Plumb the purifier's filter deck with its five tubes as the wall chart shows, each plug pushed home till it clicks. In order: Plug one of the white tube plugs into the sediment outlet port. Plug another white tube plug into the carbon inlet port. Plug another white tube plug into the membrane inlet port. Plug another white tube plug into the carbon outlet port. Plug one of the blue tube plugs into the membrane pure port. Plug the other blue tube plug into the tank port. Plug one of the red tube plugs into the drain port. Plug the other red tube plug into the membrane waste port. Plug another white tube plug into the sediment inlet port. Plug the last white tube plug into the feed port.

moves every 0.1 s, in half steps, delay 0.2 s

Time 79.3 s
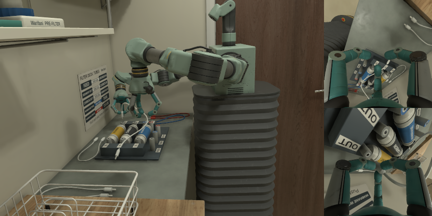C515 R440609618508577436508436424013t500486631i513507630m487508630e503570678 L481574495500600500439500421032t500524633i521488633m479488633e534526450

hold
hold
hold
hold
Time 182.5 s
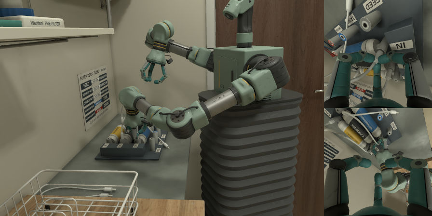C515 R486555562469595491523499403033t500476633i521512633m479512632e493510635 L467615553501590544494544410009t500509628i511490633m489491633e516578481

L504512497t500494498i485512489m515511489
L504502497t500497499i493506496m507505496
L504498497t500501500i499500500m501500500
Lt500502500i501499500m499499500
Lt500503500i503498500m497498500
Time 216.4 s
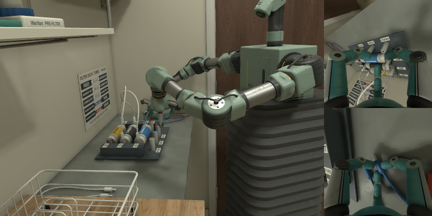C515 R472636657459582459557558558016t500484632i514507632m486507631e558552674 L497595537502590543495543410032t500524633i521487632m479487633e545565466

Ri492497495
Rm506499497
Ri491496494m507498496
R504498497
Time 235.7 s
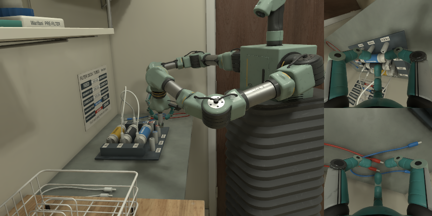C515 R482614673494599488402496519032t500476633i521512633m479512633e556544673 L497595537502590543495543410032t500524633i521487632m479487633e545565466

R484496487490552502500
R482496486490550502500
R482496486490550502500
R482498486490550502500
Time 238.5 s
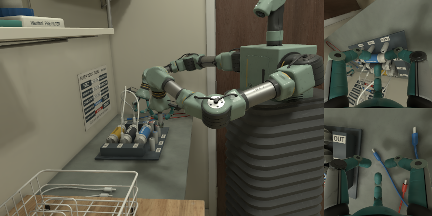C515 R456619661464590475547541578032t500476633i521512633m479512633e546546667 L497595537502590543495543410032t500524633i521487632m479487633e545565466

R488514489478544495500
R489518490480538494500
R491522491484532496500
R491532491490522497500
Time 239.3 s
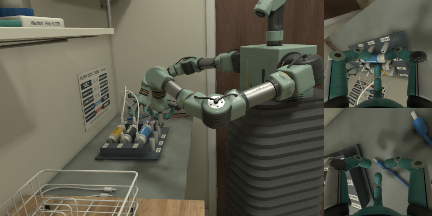C515 R451627658459587473572549548032t500476633i521512633m479512633e541551663 L497595537502590543495543410032t500524633i521487632m479487633e545565466

hold
hold
hold
hold
hold
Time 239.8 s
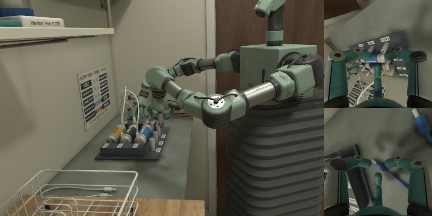C515 R451628658459587473572549548032t500476633i521512633m479512633e541552662 L497595537502590543495543410032t500524633i521487632m479487633e545565466

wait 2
R509512487492494507500t500501499i499499499m501499499
R512528477487488516500t500505498i494496497m506496497
R514540478487488516500t500501499i498499499m502499499
R510538485t500505498i494496497m506496497
R507528490495496506500t500501501i500500502m499500502
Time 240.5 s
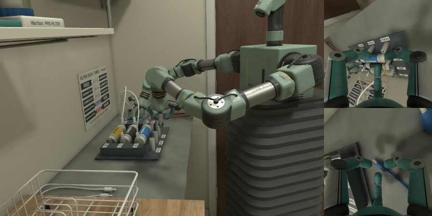C515 R451631656456584468568554549026t500479631i518510631m482510631e542553663 L497595537502590543495543410032t500524633i521487632m479487633e545565466

R505516494t500502500i497498499m503498499e495530488
Rt500498502i502501502m498501502
Rt500499501
hold
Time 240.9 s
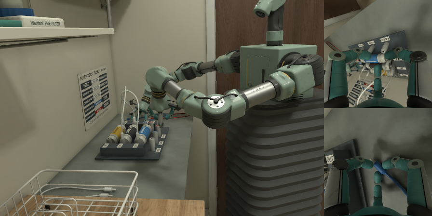C515 R452636655454581464565558549021t500480632i516509631m484509631e543559663 L497595537502590543495543410032t500524633i521487632m479487633e545565466

Ri501501501
Rt500504498i497499498m504498498
R504498497t500507496i491496495m509495494
Rt500508496i490495494m511494494
Rt500508496i488494493m511494493
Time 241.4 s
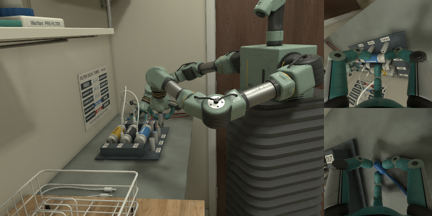C515 R452636655454581464565558549020t500481631i516508631m485509631e543559663 L497595537502590543495543410032t500524633i521487632m479487633e545565466

Rt500506497m512495492e495514493
Rt500504499i488495492
Rt500502500i487496491m513496491
Rt500501501
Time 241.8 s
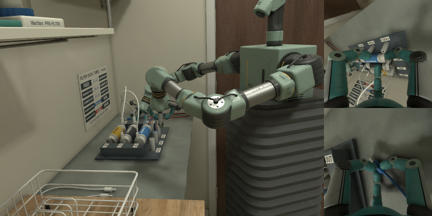C515 R452636655454581464565558549012t500489627i514506630m486505630e543559663 L497595537502590543495543410032t500524633i521487632m479487633e545565466

hold
Rm514496491
Rt500500501
Ri486497490
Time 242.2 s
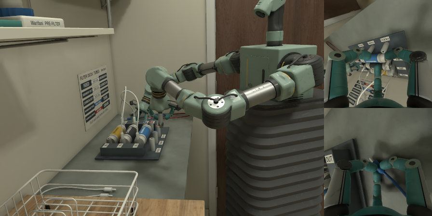C515 R452636654454581464565558549011t500489627i514505630m486505630e544560663 L497595537502590543495543410032t500524633i521487632m479487633e545565466

R503492499t500500502m514497490
R503488499
R503480499
R504474497
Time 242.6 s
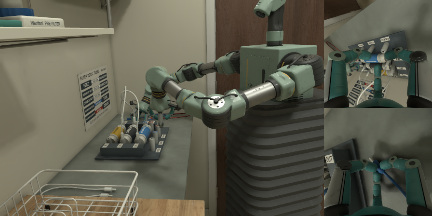C515 R452636654454581464565558549011t500489627i514505631m486505631e544560663 L497595537502590543495543410032t500524633i521487632m479487633e545565466

R504468497
R505466498i485498490
R504470497
Rm515498489
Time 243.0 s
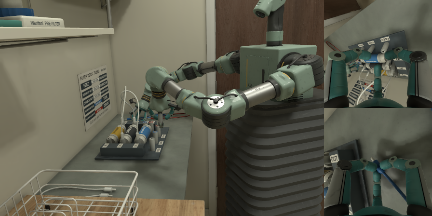C515 R452633655454581464565558549011t500489629i514505630m486505631e544559664 L497595537502590543495543410032t500524633i521487632m479487633e545565466

R504488497
hold
Rt500500501i485498489
hold
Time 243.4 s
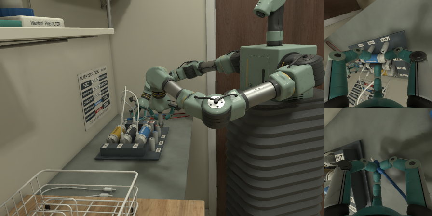C515 R452630655454581464565558549011t500489628i514505631m486505631e545557665 L497595537502590543495543410032t500524633i521487632m479487633e545565466

hold
Rt500499501i484498489
R504494497m516498489
R495476497
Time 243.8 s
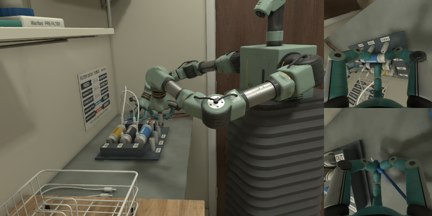C515 R452630655454581464565558549011t500489629i514505630m486505631e545557665 L497595537502590543495543410032t500524633i521487632m479487633e545565466

R485454495
R481424493505496503500
R484402492513490505500t500500501
R497388492522484509500m516498488
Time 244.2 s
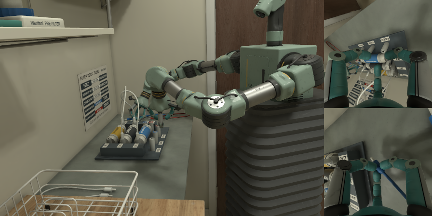C515 R450625654454581464565558549012t500488629i514505630m486505631e544555664 L497595537502590543495543410032t500524633i521487632m479487633e545565466

R510382489528478512500
R524384488533474515500
R533388488536472514500i484498488
R540394487537472512500t500499501
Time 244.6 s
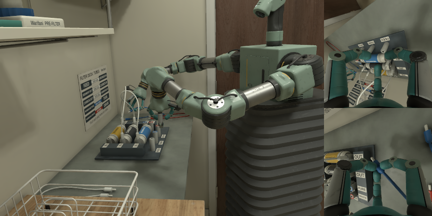C515 R449611653453583469558555560012t500488629i514505631m486505631e547549667 L497595537502590543495543410032t500524633i521487632m479487633e545565466

R546398485537472512500
R546408485533472510500i483498488
R546418485531474509500
R535442489522480505500
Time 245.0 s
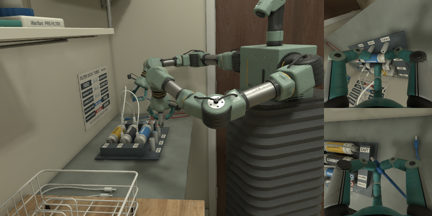C515 R455595652452585478544545578012t500487630i514506630m486505631e554543672 L497595537502590543495543410032t500524633i521487632m479487633e545565466

R522466493514490503500t500501500i485497489
R511484497m516498489
hold
Rm516499489
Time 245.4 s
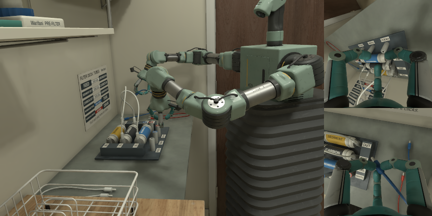C515 R460586650451586484534536587012t500487630i513507630m486506631e558540675 L497594537502590543495543410032t500524633i521487632m479487633e545565466

hold
Ri485496489
R506490496502498501500
R520474492511490501500m516498488
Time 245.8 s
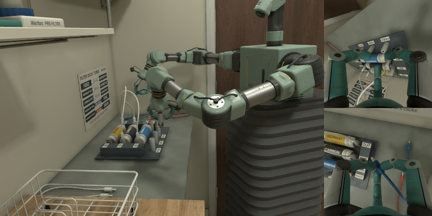C515 R460586650451586484534536587012t500487630i513507630m486506631e559540675 L497595537502590543495543410032t500524633i521487632m479487633e545565466

R534454486521482502500
R548436482531474505500
R556428479538470506500m517499488
R561430477540468505500i486496489
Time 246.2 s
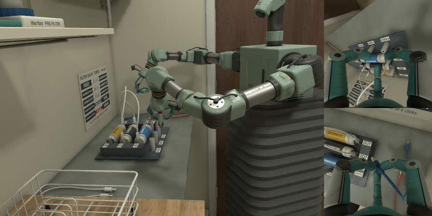C515 R464581649451586488527529592012t500487630i513507630m487506630e560539676 L497595537502590543495543410032t500524633i521487632m479487633e545565466

R561434477539468502500i486496490
R560438475539468502500
R558444474540468500500i485496489
R557450473540468500500
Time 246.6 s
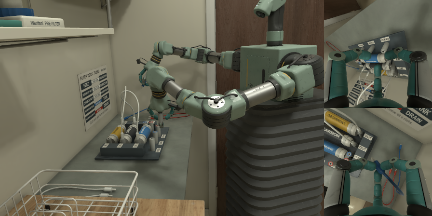C515 R472572646450587496512511599012t500487630i513507630m487507630e563538677 L497594537502590543495543410032t500524633i521487632m479487633e545565466

R556456475541470499500i486496490m515497489
R554460474541470499500
R550466472542470497500
R548474468540468496500i485496489
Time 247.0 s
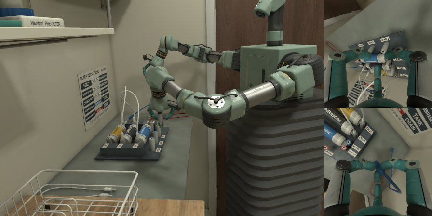C515 R480565643450586507495490599012t500487630i513507630m487507630e564537678 L497595537502590543495543410032t500524633i521487632m479487633e545565466

R543480468540468496500
R540488466541468494500
R536496465541470494500
R532506464542470492500
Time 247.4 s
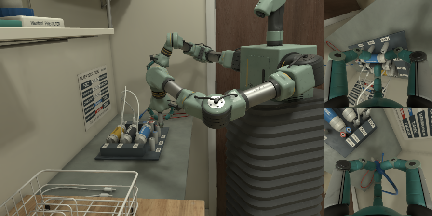C515 R487561639449585517478469592012t500487630i513507630m487507630e562536677 L497595537502590543495543410032t500524633i521487632m479487633e545565466

R526514462540470491500
R518526460540470491500
R508540457539470489500
R499558454539470489500e446500466
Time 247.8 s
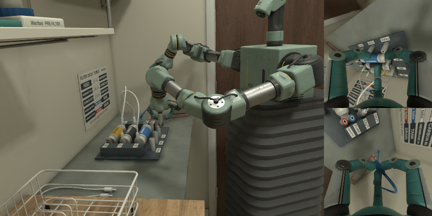C515 R491563634449582527462451578012t500487630i513507630m487507630e558535675 L497595537502590543495543410032t500524633i521487632m479487633e545565466

R487572451539470489500
R476584450537472490500
R467594450532476490500
R459600452528480489500
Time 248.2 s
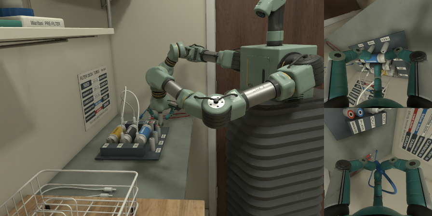C515 R490572627449578536448439559013t500487630i513507630m487507630e550534670 L497594537502590543495543410032t500524633i521487632m479487633e545565466

R456600455522482491500
R451600459516488495500
R450598461510492498500
R453592465
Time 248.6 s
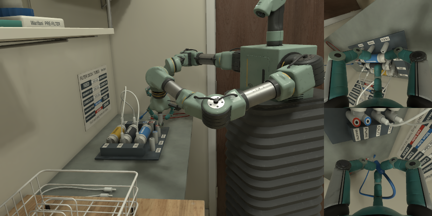C515 R483588620449575542438434543012t500487630i513507630m487507630e540539662 L497595537502590543495543410032t500524633i521487632m479487633e545565466

R457584469
R464570475
R470554480
R482534486
